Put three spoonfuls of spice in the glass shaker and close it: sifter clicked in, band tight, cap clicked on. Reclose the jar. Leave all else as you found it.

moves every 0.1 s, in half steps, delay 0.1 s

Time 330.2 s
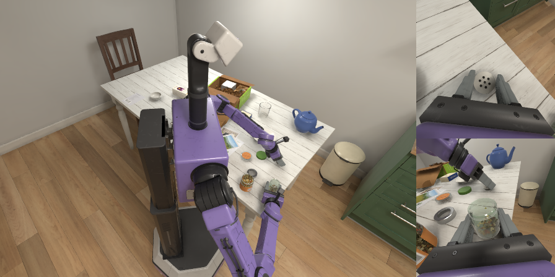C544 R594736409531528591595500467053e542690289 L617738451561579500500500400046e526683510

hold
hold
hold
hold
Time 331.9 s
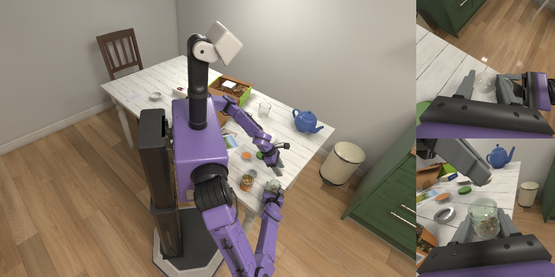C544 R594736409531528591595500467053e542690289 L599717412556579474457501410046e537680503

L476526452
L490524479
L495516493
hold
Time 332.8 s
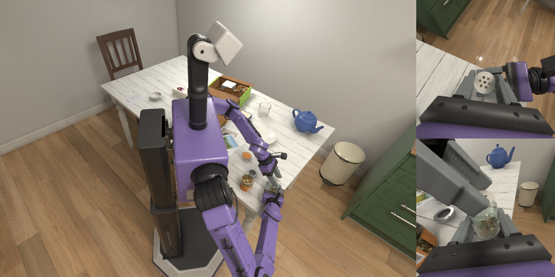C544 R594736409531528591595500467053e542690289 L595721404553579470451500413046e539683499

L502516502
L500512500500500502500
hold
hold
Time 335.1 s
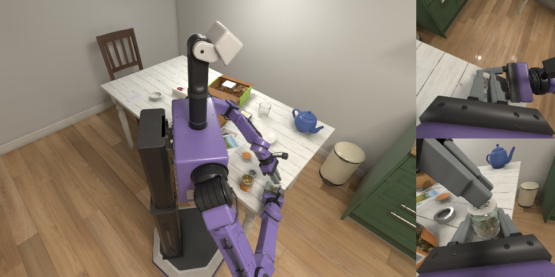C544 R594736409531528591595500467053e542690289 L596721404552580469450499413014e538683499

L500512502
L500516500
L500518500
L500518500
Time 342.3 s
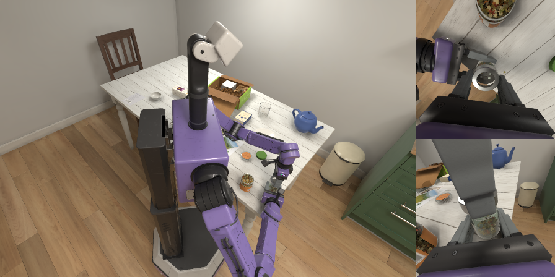C544 R594736409531528591595500467053e542690289 L593722405500600500514500599055e544695467

L502518500500476502500
L502520500
L502518500
L500512500
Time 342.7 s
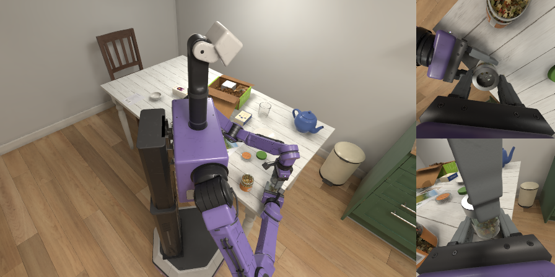C544 R594736409531528591595500467053e542690289 L594725405499600500502500600055e542697465

L500506500498504500500
L500504500500530500500
L500504500500564500500
L500504500500602500500
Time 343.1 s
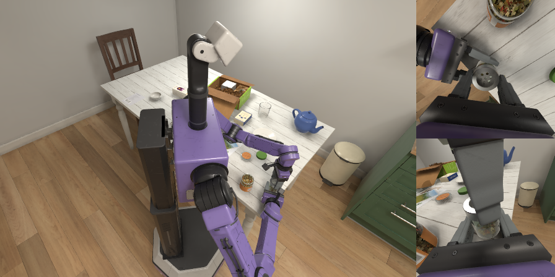C544 R594736409531528591594500467053e542690289 L594726405499600500508500600055e542697466

L500504500500630500500
L498504500500644500500
L498504500500652500500
L498504500500654500500
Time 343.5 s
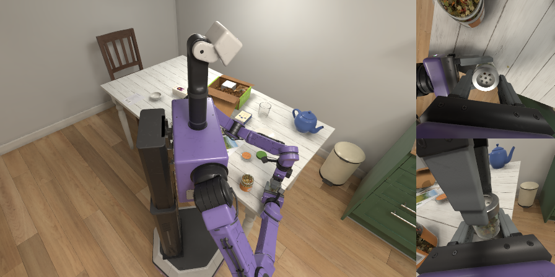C544 R594736409531528591594500467053e542690289 L594726405499600500559500581055e545693469

L498504500500654500500
L498504500500654500500
L498504500500654500500
L498504500500656500500
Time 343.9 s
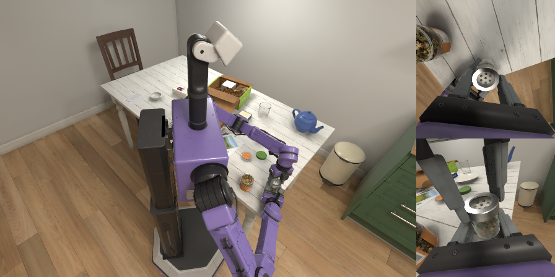C544 R594736408531528591595500467053e542690289 L594726405500600501600500503055e550686475

L498504502500656500500e518462522
L498504502500654500500
L498504502500654500500
L498504502500654500500
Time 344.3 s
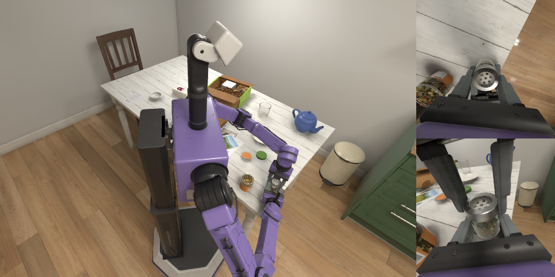C544 R594736408531528591595500467053e542689289 L593726405501600501570500429055e553679478

L498504502500654500500
L498504502500654500500e515460514
L498504502500654500500
L500504502502654500500
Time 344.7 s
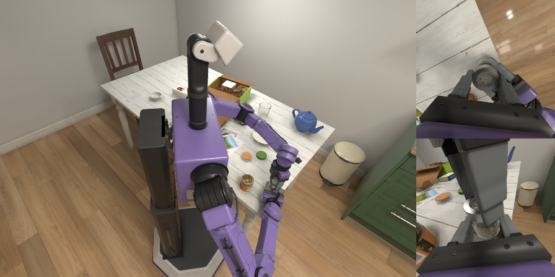C544 R594736408531528591595500467053e542690289 L593726405502600500506500400055e555674480

L499504504502654500500
L499504504500652500500e513462507
L499504504500652500500
L500504502500652500500
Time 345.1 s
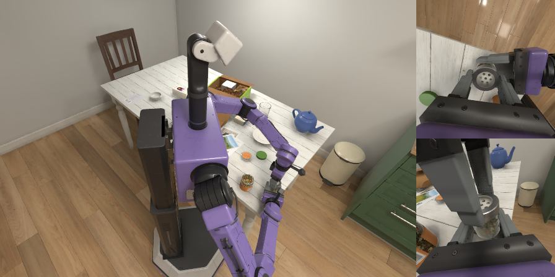C544 R594736408531528591595500467053e542690289 L593726405501600499432501427055e558667481

L500504502502654500500
L502504502502654500500e511464498
L502504502502654500500
L502504502500652500500
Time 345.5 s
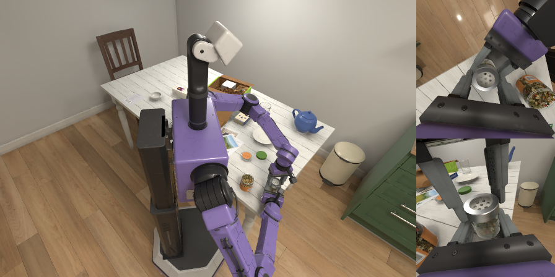C544 R594736408531528591595500467053e542690289 L593726405501600499400501510055e560660482

L502504502500652500500
L502504502500654500500
L502504500500654500500e508468492
L502504500500654500500
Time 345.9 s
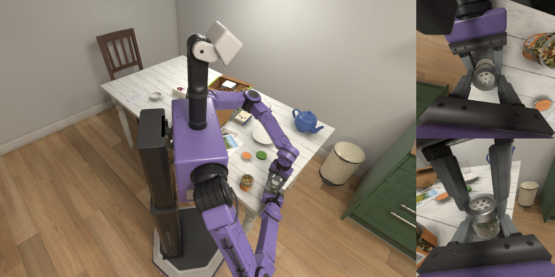C544 R594736409531528591595500467053e542689289 L594726405500600499438501579055e561654481

L500504500500652500500
L500504500500654500500
L500504500500648500500
L500504500500622500500
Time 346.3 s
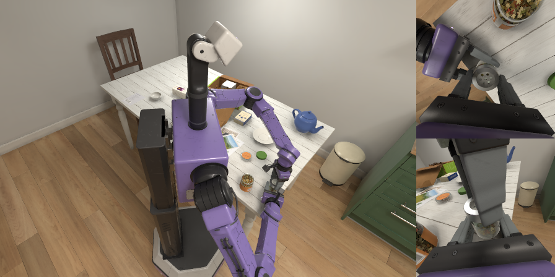C544 R594736409531528591595500467053e542690289 L594727405499600500515500599055e562649479

L500504500500590500500
Re496502499 L498504498500568500500e506452481
L500504500500548500500e506414464
Le504414464
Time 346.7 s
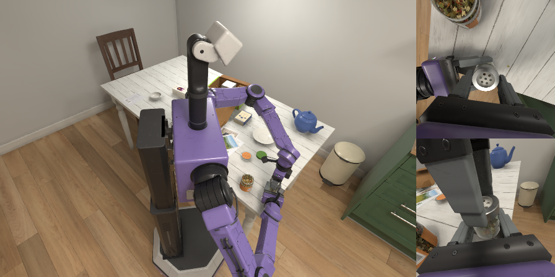C544 R594736408531528591595500467053e542690289 L594727405499600500558500581055e563645478

hold
L502504502
hold
hold
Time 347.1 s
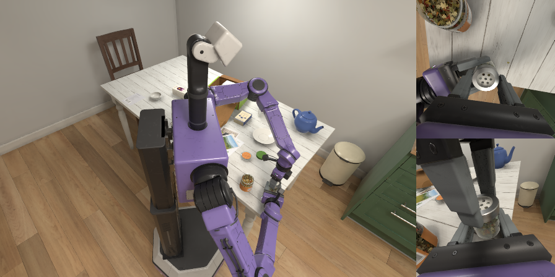C544 R594736408531528591594501467053e542690289 L594727405499600501568500573055e563635473

hold
L502504500500500500512
hold
L500502500
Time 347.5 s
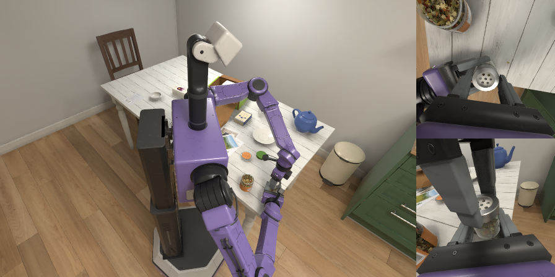C544 R594736408531528591595500467053e542690289 L594727405499600501568500573067e563635473

hold
L498498500500484500500
L500500500500456500500
L500500500500420500500
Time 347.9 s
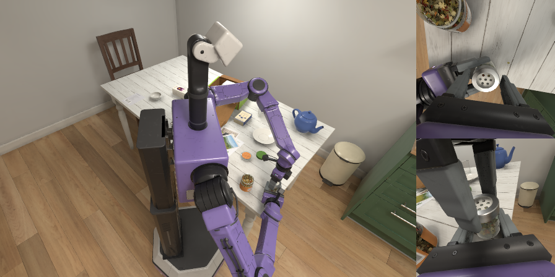C544 R594736409531528591595500467053e542690289 L594727405499600501566500575067e563635473

L500500500500386500500
L500500502500364500500
L500500502500352500500
L500500502500348500500
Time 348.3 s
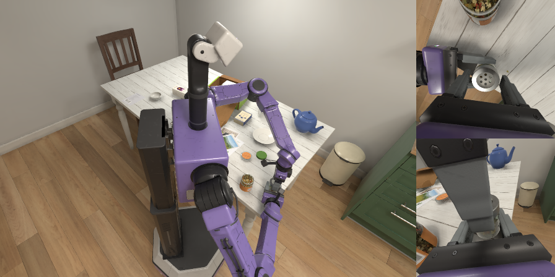C544 R594736409531528591595500467053e542690289 L594727405499600500514500599067e563637474

L500500502500348500500
L500500500500348500500
L498500500500346500500
L500500502500346500500
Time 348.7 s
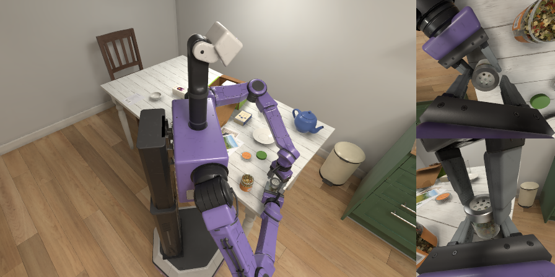C544 R594736409531528591595500467053e542690289 L594727405499600499438500578067e563639476

L500500502500346500500
L500500502500346498500
L498500500500346500500e499528512
L498500500500346498500
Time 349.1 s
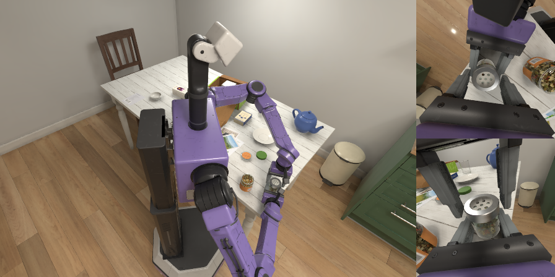C544 R594736409531528591595500467053e542690289 L594727405500600499400500508067e563642478

L498500500500346500500
L500500500500348500500
L498500500500348500500
L500500498500348500500
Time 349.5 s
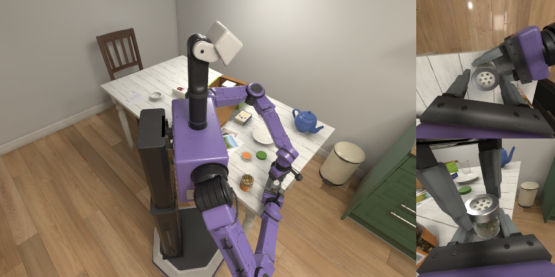C544 R594736409531528591595500467053e542690289 L593727405501600499426500433067e562646479

L498500500500346500500
L500500498500346500500
L500500500500346500500
L500500498500346500500
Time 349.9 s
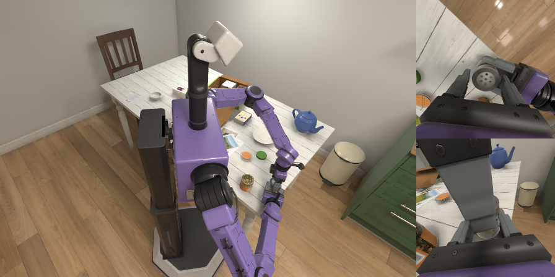C544 R594736409531528591595500467053e542690289 L593727405501600500499500400067e562651480

L500500500502346500500
L500500498502346500500
L500500500500346500500e494540499
L500502500500348500500
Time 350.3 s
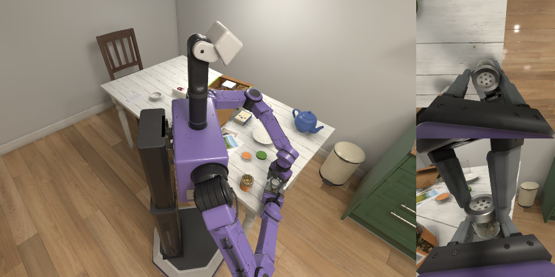C544 R594736409531528591595500467053e542690289 L593727405500600501572500431067e561655480

L500500500500348500500
L500500500500348500500
L500500500500346500500
L500500500500356500500
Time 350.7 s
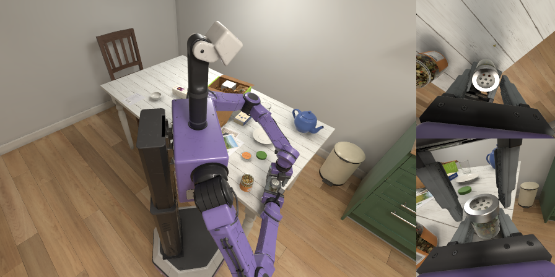C544 R594736409531528591595500467053e542690289 L593727405500600501600500505067e560662481

L502500500500374500500
L502500500500406500500
L500500500500442500500
L500500500500472500476
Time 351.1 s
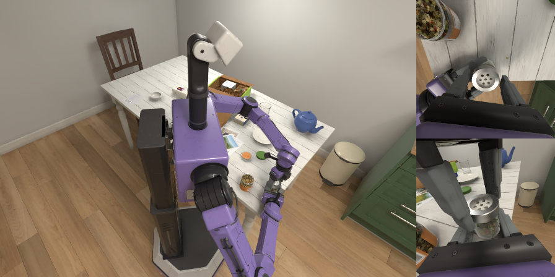C544 R594736409531528591595500467053e542690289 L594727405499600500576500565067e558666480

L500500500
hold
hold
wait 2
L500500500500532500500
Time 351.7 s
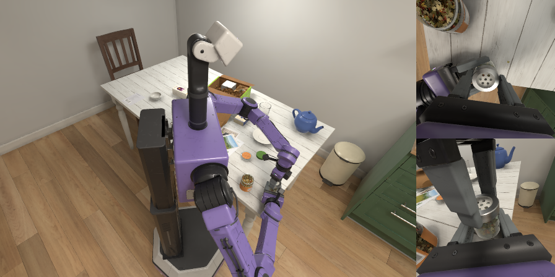C544 R594736409531528591595500468053e542690289 L594727405499600500571500570055e558667480

L500500500500564500500
L498500500500602500500
L498500500500626500500
L498500500500640500500
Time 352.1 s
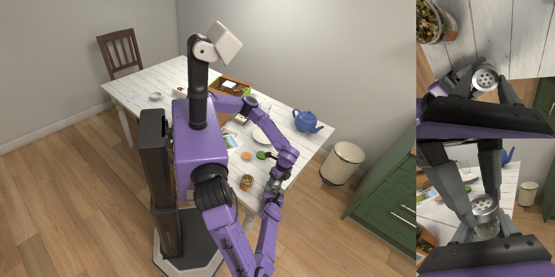C544 R594736409531528591595500467053e542690289 L594727405499600500594500535055e559663480

L498500500500646500500
L498500500500648500500
L498500500500648500500
L498500500500648500500
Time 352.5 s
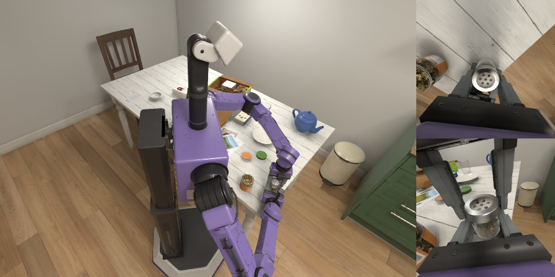C544 R594736409531528591595500467053e542690289 L593727405500600501591500459055e561657480

L498500500500648500500
L498500502500648500500
L498500502500648500500
L498502502500648500500e502478502
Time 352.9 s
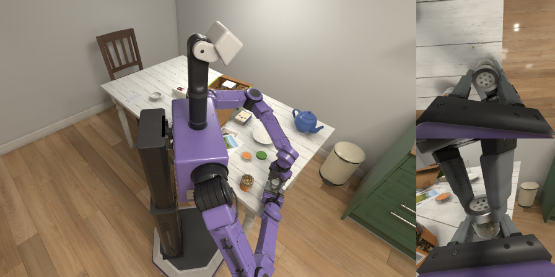C544 R594736409531528591595500467053e542690289 L593727405501600501535500406055e562652480

L498502502500648500500
L498502502500648502500
L498502502500648502500
L500502502500650502500
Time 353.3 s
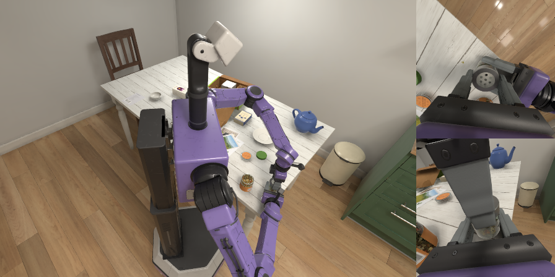C544 R594736409531528591595500468053e542690289 L593727405501600500458501409055e562648479

L500502502500650502500
L500502502500650502500
L500500502500648502500
L500500502500648502500
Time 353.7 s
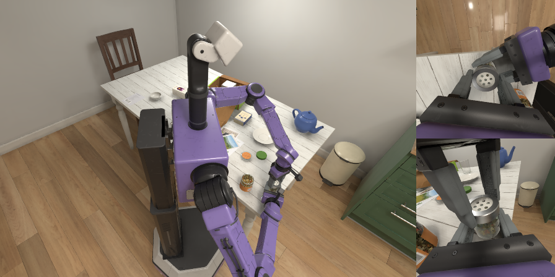C544 R594736409531528591595500468053e542690289 L593728405501600499406501467055e563644478

L500500502500648502500
L500500502500648502500
L500500502500648500500
L500500500500648500500
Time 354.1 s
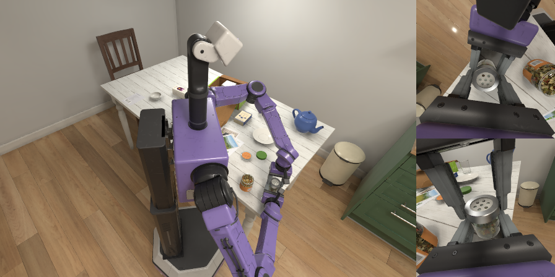C544 R594736409531528591595501468053e542690289 L594728405500600499410501543055e563640477

L502500500500648500500
L502502500502648502500
L502502500502648500500
L500502500502650500500
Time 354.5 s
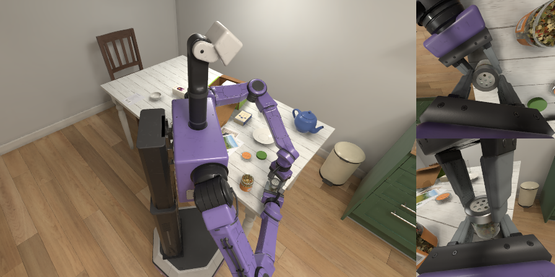C544 R594736409531528591594501467053e542690289 L594728405499600499467501594055e563637475

L500502500500646500500
L500500500500632500500
L500500500502610500500
L500502500502578500500
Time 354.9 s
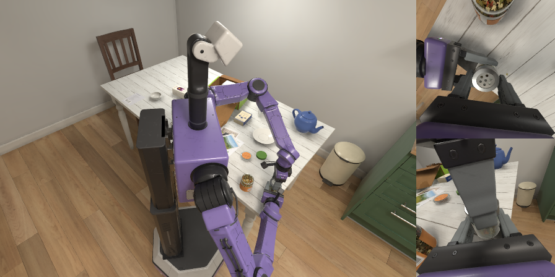C544 R595736408535528589593500463053e540691289 L594728405499600500532501595056e563635474

hold
hold
L498500500
hold
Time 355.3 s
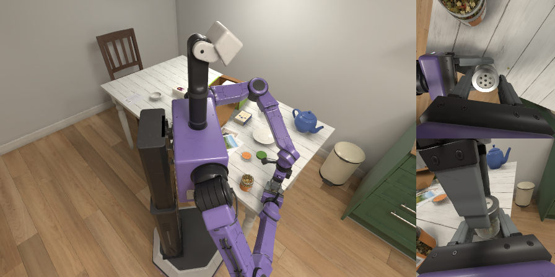C544 R595736408535528590593500464053e540691289 L594728405499600500549500587056e563635473

hold
hold
R496500501500482500500 L498500500500512500500
R496500501500472500500 L498500500500518500500
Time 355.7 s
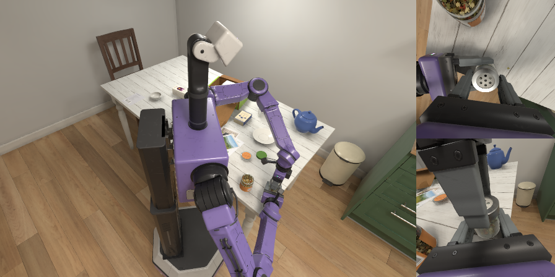C544 R595736408534528590594500465053e541690289 L594728405499600500549500587056e563635473

R493500503500460500500 L498500498500524500500
R496500501500454500500 L500500498500526500500
R496500501500458500500 L500500498500524500500
R494500501500460500500 L498500500500526502500
